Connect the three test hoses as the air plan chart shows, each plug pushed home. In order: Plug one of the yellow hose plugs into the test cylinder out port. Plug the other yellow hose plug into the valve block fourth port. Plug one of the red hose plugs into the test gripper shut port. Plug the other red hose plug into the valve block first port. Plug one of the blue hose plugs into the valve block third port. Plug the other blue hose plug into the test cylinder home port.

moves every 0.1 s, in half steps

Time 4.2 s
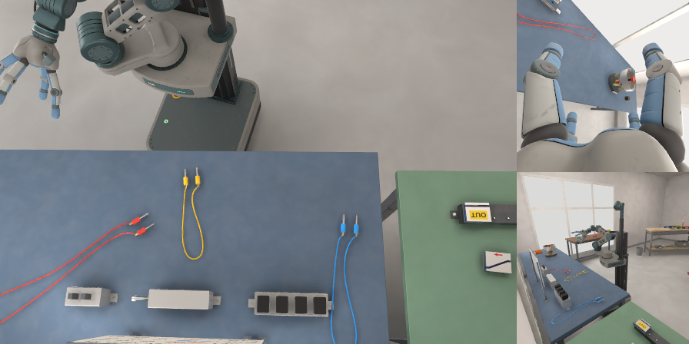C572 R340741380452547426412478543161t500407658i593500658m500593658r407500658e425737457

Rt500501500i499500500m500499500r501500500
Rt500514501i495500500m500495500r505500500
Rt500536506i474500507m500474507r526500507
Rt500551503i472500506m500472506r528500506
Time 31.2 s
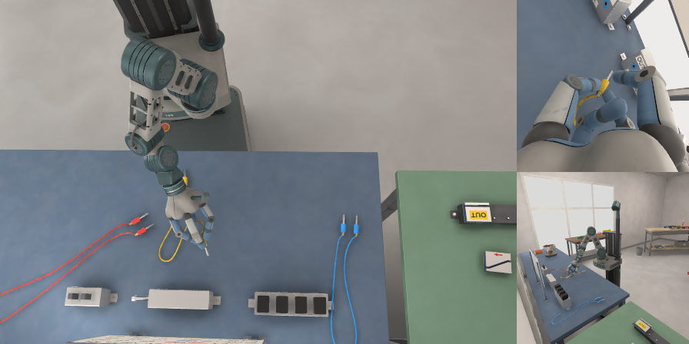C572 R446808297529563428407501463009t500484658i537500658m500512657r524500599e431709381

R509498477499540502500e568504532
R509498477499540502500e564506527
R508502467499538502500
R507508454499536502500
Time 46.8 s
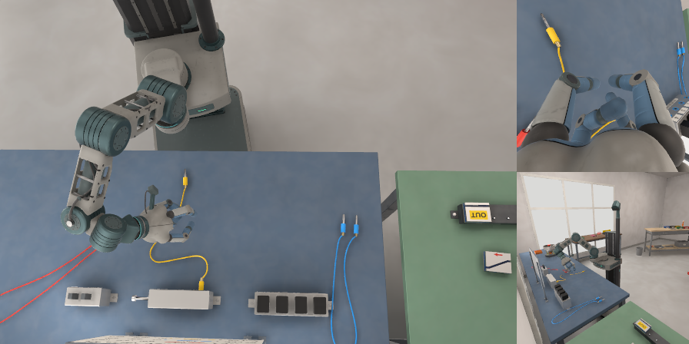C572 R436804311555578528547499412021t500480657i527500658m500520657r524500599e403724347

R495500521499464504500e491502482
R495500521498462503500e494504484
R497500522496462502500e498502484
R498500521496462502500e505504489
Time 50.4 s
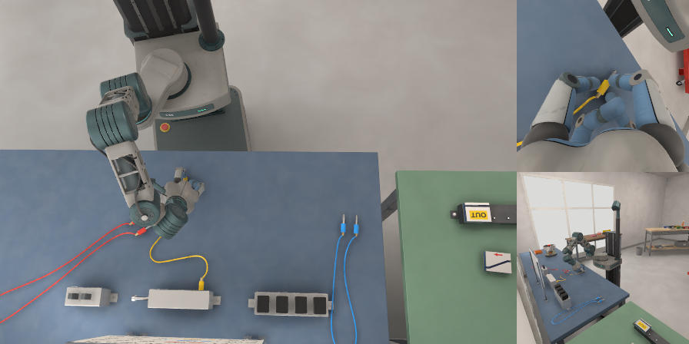C572 R430819342495580560600500508021t500480657i527500658m500520657r524500599e408722350

Rt500499501
hold
Rt500508500i505500499m500495500
Rt500507501m500494499
R502506501t500507501i506500500m500494499
Rt500507500i507500500m500496499
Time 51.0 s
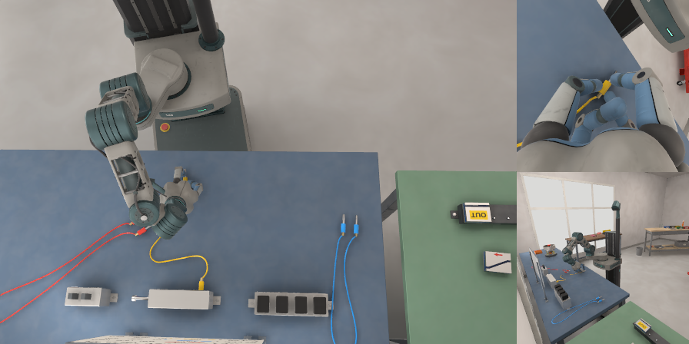C572 R430819341495580560600501508011t500486659i531500657m500516657r524500599e408722350

Rt500509498m500497499
Rt500509497m500496499
Rt500508495m500495499
Rt500502496m500494498
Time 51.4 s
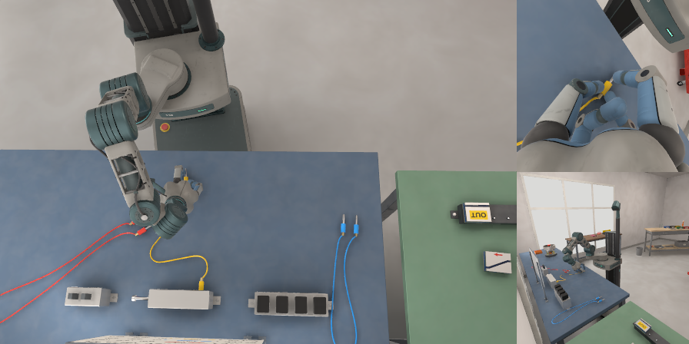C572 R430819341495580560600501508008t500490659i537500657m500517658r524500599e408722350

Rt500497498
Rt500496498
Rt500499498
Rt500501499
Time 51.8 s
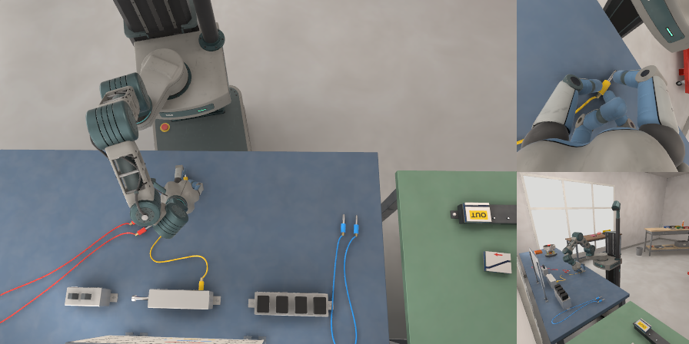C572 R430819342495580560600500508010t500485656i537500657m500514657r524500599e408722350

Rt500505500
R498504499500502500500t500503500
R499504497503510499500t500503500m500498499
R502506494506516499500t500503500
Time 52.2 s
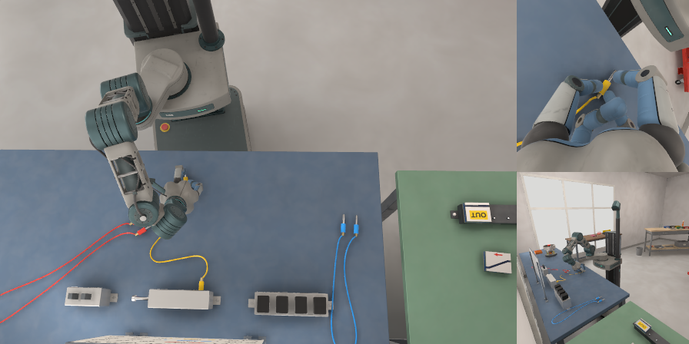C572 R430819342497579561600499505009t500487657i537500657m500514657r524500599e408723349

R504506493508524498500m500498499
R508506491509528497500t500501500m500497499
R508508491509532497500m500496499
R508508491509532497500
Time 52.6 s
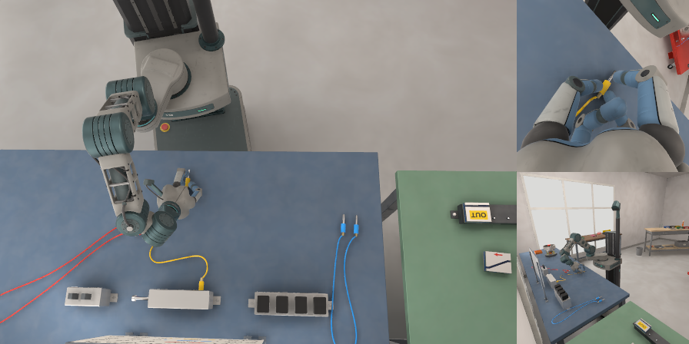C572 R431819340510575566599499486009t500487658i537500657m500515658r524500599e406725344

R508508491511532495500t500502499m500497499
R508508491509532494500t500503499m500498499
R507508490509532494500t500502499
R508508491511532495500
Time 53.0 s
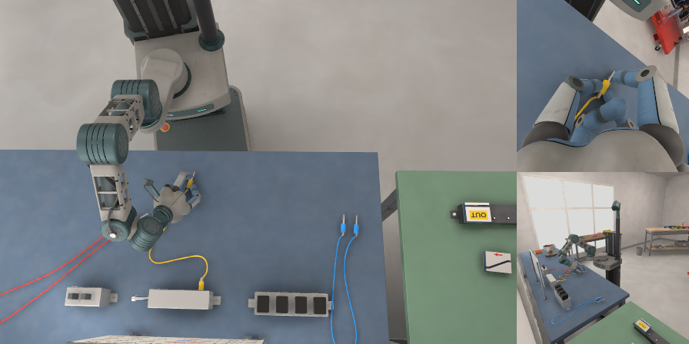C572 R432819339527569567593498465009t500486658i537500657m500515658r524500599e401728340

R510508490511532495500
R508506491509532497500
R507506493508526496500t500503499
R506506495505520496500
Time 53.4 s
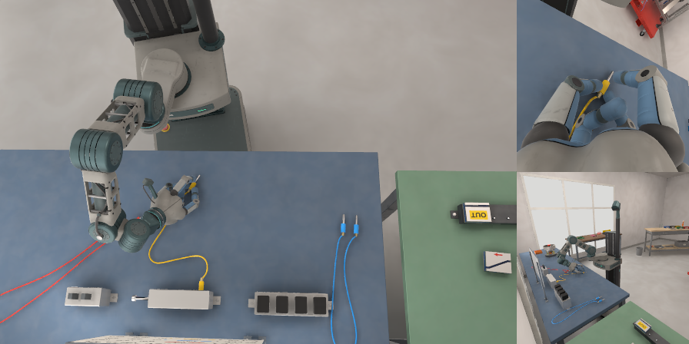C572 R434819338542563565584500446009t500486658i537500657m500514658r524500599e397731337

hold
hold
R505504496500502500500t500497500i502500500m500502500
hold
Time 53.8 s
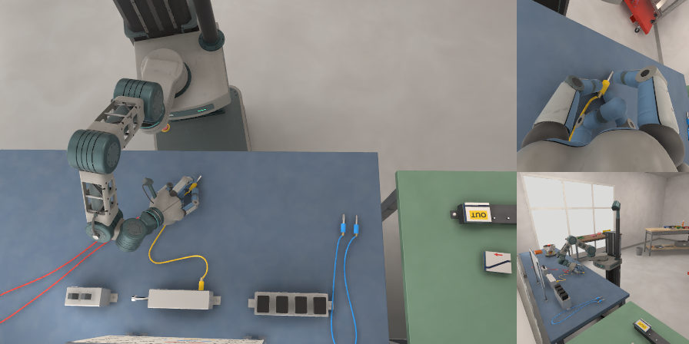C572 R434819337545562564581500442010t500485658i537500657m500514657r524500599e395732337

hold
R501504498t500497500m500502500
hold
Rt500497500
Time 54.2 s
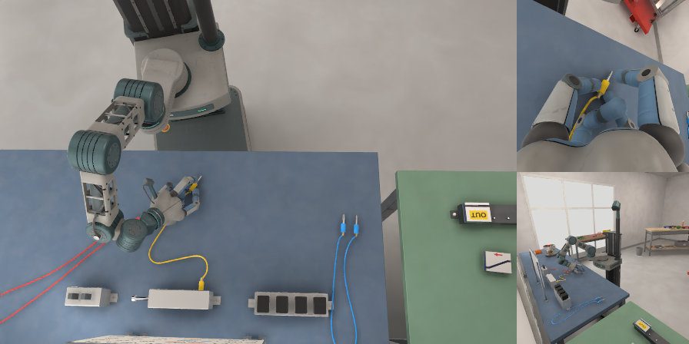C572 R435820337546562564581500442012t500483657i539500657m500515656r524500599e395732337

Rt500497500m500503500
Rt500496501m500503501
hold
hold
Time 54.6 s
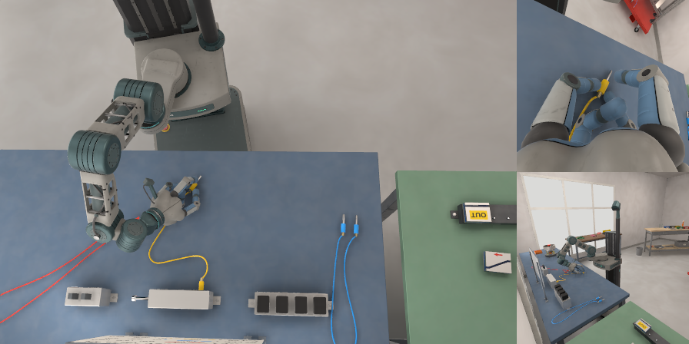C572 R435820337546562564581500442014t500482656i539500657m500515656r524500599e395732337

Ri498500500m500502500
Rt500496502i498500501
Rt500495503
Rt500494503i498500501m500502500
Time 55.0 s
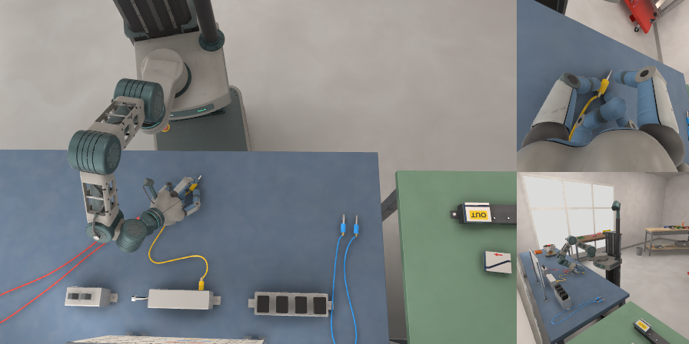C572 R435820337546562564581500442016t500482657i537500658m500517656r524500599e395732337

Rt500493503m500502500
Ri498500501m500502500
Ri498500500
Ri497500500
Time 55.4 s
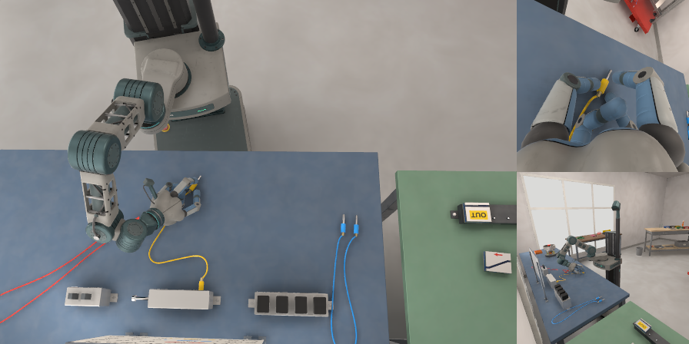C572 R435820337546562564581500442019t500481657i535500659m500519656r524500599e395732337

Rt500493503i497500500
Ri497500500
Ri496500500
Rt500493502i496500499
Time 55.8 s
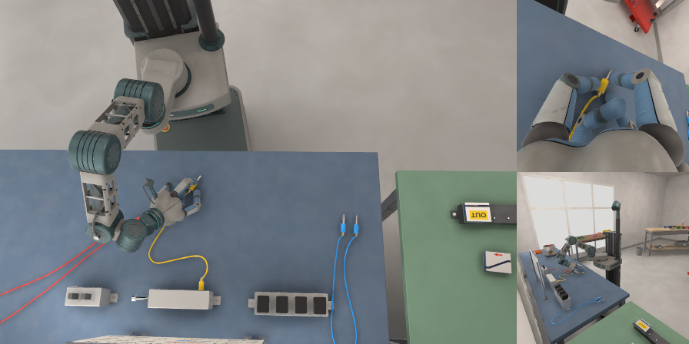C572 R435820337546562564581500442019t500481657i531500659m500519656r524500599e395732337

Rt500494502i496500499
Ri496500499
Rt500494502
hold
R499504504498494499500t500493503
